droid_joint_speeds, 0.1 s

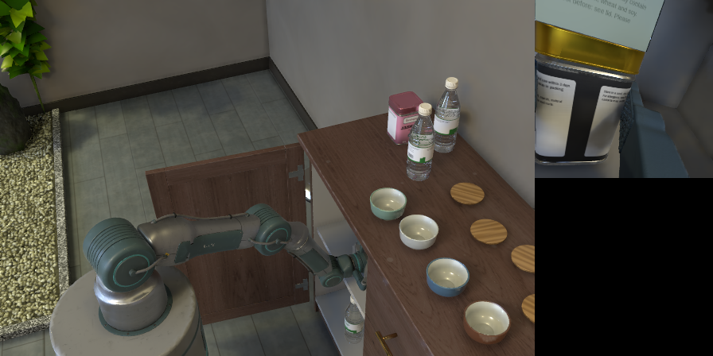R joints -11 107 44 -159 64 -10, 857 71 559, 99 -15 1, -15 -99 1, 78. Torso joints 101. Camera 0 -983 1957, 29 72 -63, 90 -42 -7

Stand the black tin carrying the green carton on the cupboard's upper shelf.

[-0.01, 0.01, -0.04, 0.01, -0.02, -0.02, 0.31, 0.000]
